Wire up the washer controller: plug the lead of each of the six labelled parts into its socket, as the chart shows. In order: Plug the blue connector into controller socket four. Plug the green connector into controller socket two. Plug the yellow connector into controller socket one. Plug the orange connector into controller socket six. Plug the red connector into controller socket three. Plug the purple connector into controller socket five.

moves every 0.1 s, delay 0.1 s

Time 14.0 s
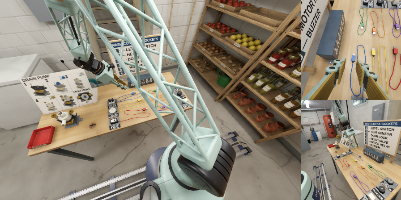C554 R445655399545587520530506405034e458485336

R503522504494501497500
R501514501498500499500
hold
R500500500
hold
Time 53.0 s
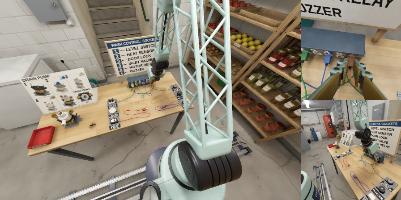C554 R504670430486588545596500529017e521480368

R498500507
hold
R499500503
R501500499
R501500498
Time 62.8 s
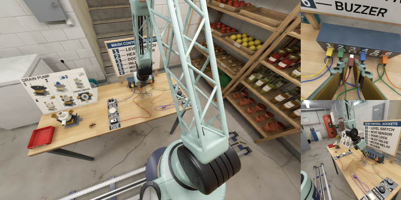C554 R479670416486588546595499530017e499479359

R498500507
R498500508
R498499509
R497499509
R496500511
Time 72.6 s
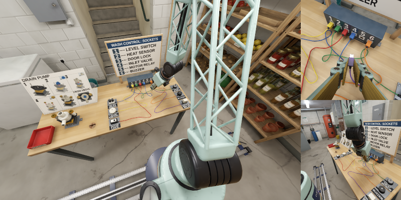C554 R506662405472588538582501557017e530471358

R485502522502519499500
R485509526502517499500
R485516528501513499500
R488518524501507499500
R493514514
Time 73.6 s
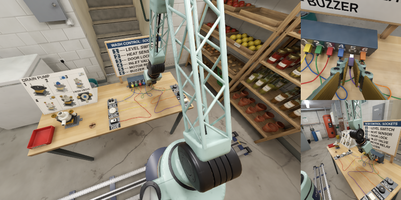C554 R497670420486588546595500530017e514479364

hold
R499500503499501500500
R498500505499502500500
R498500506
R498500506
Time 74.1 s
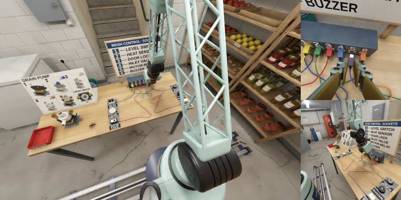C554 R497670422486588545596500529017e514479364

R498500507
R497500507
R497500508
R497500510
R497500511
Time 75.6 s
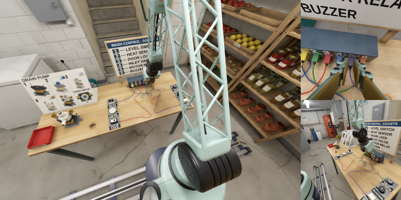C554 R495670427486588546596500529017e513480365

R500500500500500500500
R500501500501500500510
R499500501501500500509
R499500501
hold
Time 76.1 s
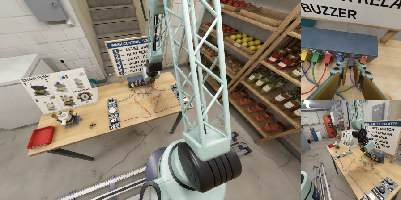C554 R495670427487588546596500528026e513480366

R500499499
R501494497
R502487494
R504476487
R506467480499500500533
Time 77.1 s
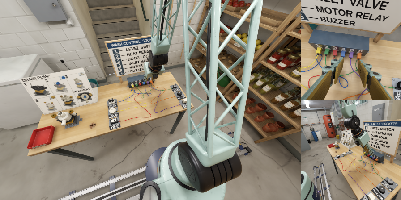C554 R500645411486587546596500529062e522457336

R504484489499500500531
R502494496
R500499499
R500500500
hold
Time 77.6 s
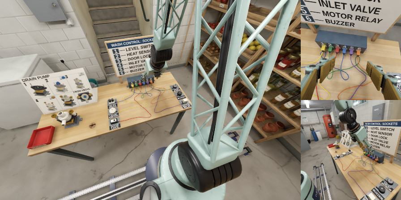C554 R501639407486588546596500530100e524454330

hold
hold
hold
hold
hold
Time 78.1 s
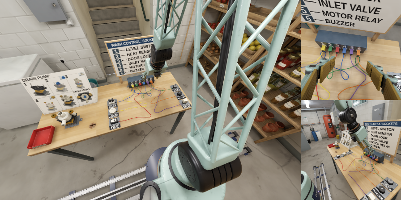C554 R501639407486588546596500530100e524454330

hold
hold
hold
hold
hold
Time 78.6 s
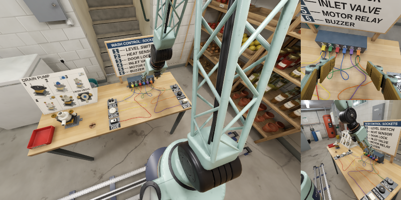C554 R501639407486588546596500530100e524454330

done
